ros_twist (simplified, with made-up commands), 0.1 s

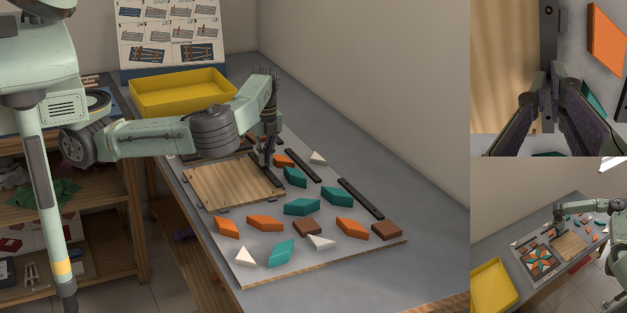R 705 16 66, 0 -1 -100, 100 1 0, 5. Base. Camera 121 -1293 886, 31 81 -49, 93 -36 -1

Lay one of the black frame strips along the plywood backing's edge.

twist: {linear: {x: -0.001, y: 0.002, z: -0.034}, angular: {x: 0.00, y: 0.00, z: 0.00}}
gripper: {position: 0.008}
cmd_vel: {linear: {x: 0.000, y: 0.000}, angular: {z: 0.00}}
